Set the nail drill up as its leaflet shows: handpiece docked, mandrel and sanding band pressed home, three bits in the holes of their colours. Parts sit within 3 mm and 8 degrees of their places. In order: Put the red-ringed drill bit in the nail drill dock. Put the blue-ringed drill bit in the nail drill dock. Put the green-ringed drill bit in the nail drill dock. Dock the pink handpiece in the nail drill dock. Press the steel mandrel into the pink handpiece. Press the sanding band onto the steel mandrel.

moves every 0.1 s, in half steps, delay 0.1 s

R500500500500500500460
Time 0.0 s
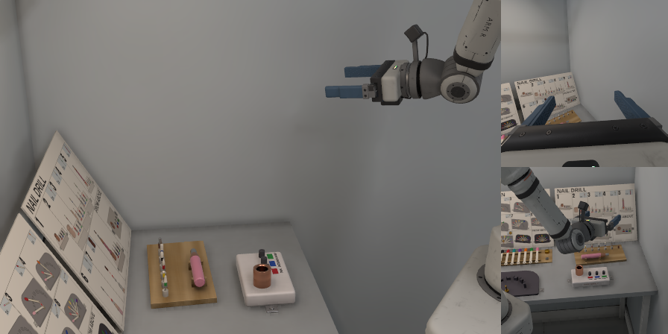C521 R543576565410513542541489591110e606492488

R484502499498496499460
R461508497496492495460
R434522493494488488460
R418538489490486483460
R413554486488484479460
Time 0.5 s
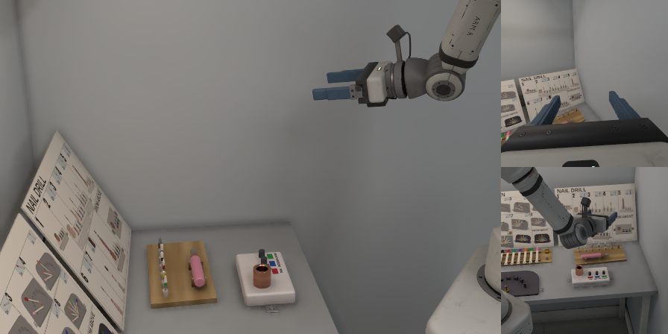C521 R533579564409520536534490593086e604492490

R414564484486484478464
R418572485485486475500
R420576481488488472500
R422580483489490470500
R425580485487492469500
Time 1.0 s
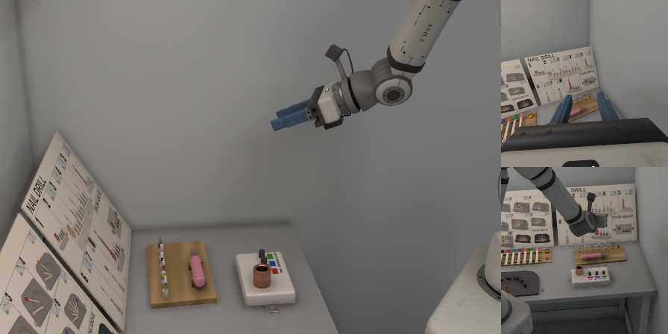C521 R512597559412543521521495598045e593496499

R427580486488494468500
R427578486488494468500
R424576486490494469500
R423574488493494468500
R423572488493496468500
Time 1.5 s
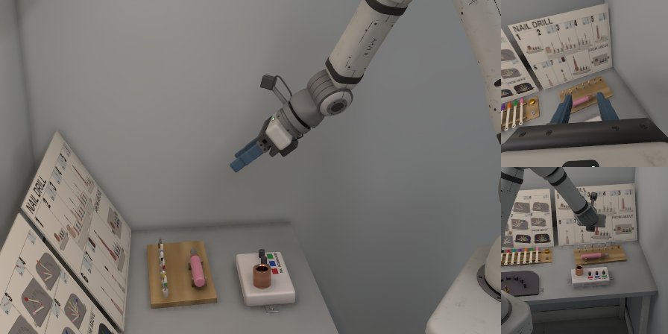C521 R492617555427567511514499599045e576504506

R422570490493496468500
R421568491493496471500
R420564493497496473500
R420560493498498474500
R420554493499498477500
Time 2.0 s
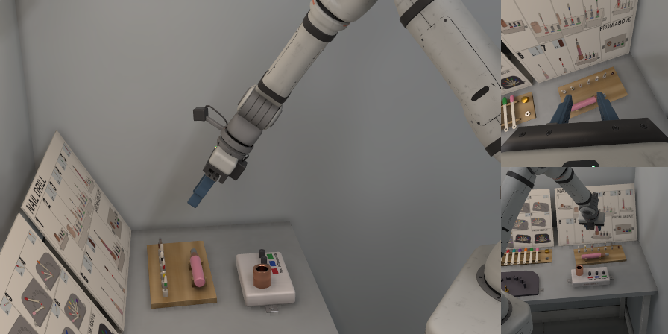C521 R472635553447585505510500600045e556517511

R429544497498498482500
R443534497499498487500
R467520499500500493500
R487508498499500497500
hold
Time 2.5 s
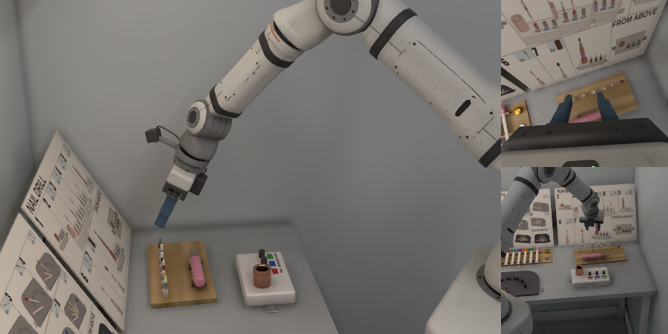C521 R457645552458591504509500600045e542530512

hold
hold
R500498500500500500473
hold
hold
R500500500
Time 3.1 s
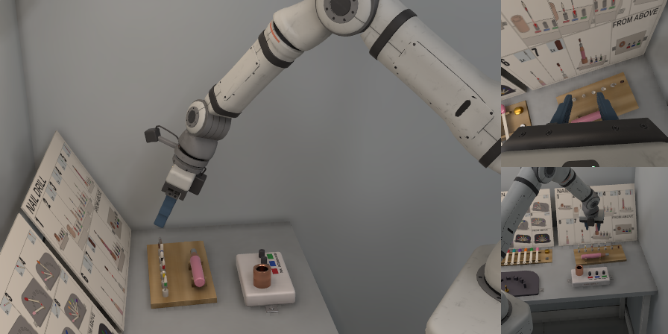C521 R457644552458591503509500600041e542531512

hold
hold
hold
R499514497
R498536496
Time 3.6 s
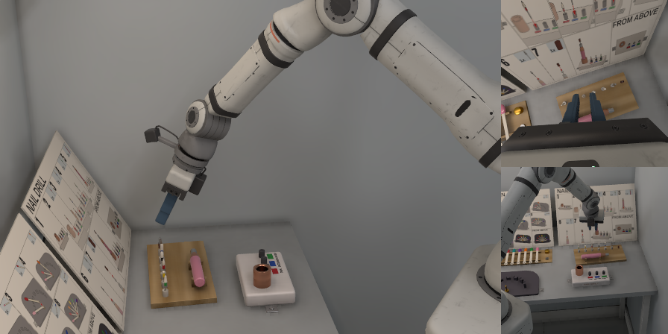C521 R457645552458591504509500600018e541531512

R496556495
R496564495
R498566496
R499564494
R498556496
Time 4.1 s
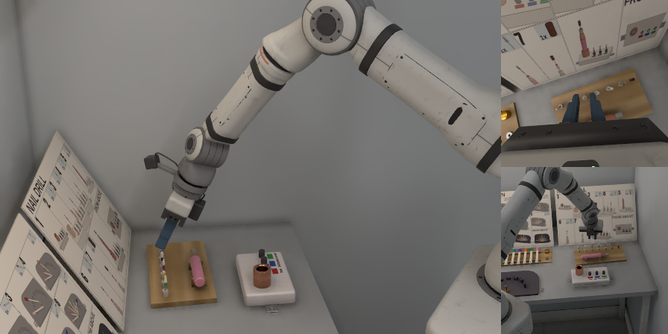C521 R456660551458591503509500600018e537538514

R499546497
R500538500
R500534500
R500522500
R500510500
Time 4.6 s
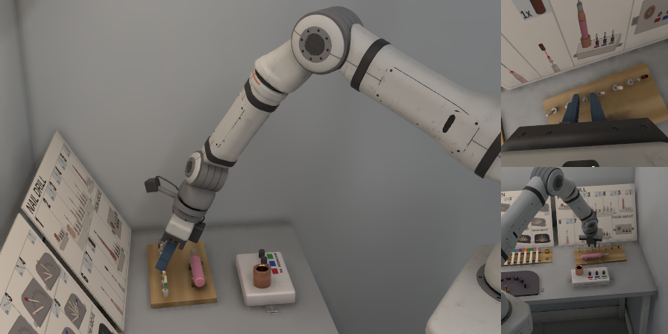C521 R456671550458591503508500600018e533546516

hold
hold
R500498500500500500482
hold
hold
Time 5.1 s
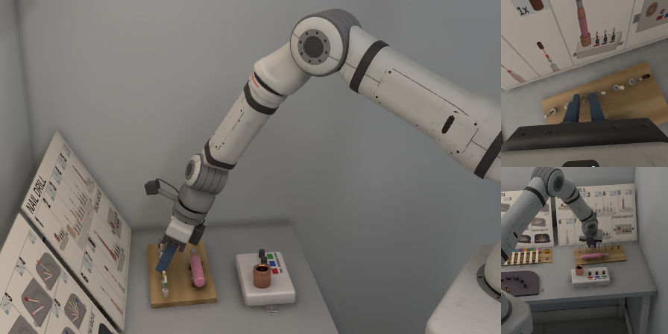C521 R456671550458591503508500600012e532547517

hold
hold
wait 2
R501492498
R501480498
R500468500
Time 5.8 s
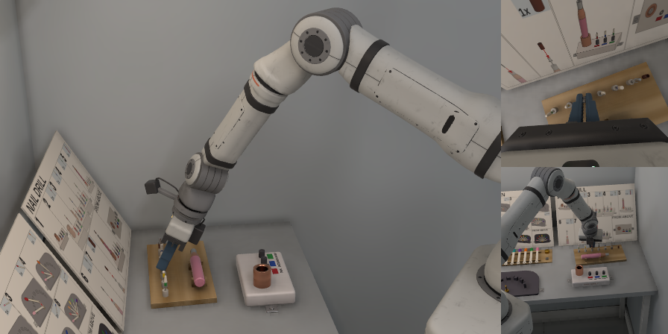C521 R456670550458591503509500600005e533547517

R502462501
R502456501
R501458498
R501474498
R500492500
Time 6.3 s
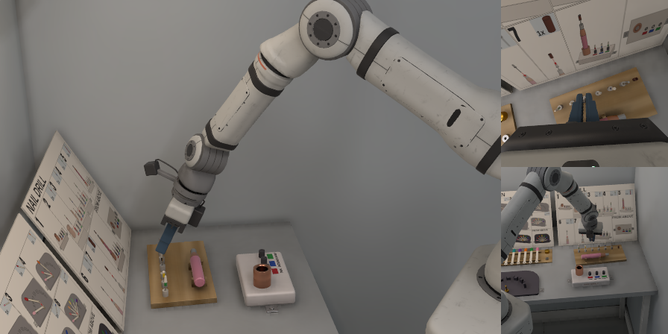C521 R456660550458591504508500600005e536540515

hold
hold
R520480499500498500500
R542462502501496498500
R567446505501492498500
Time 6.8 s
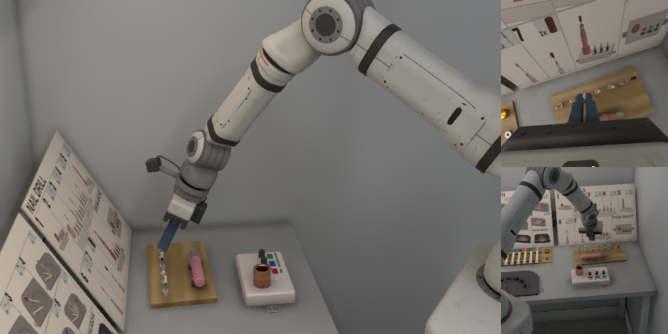C521 R458658550458591503508500600005e537538515

R583446506499488497500
R596450508499486497500
R605458507499486497500
R608466502499484497500
R609474500499484497500
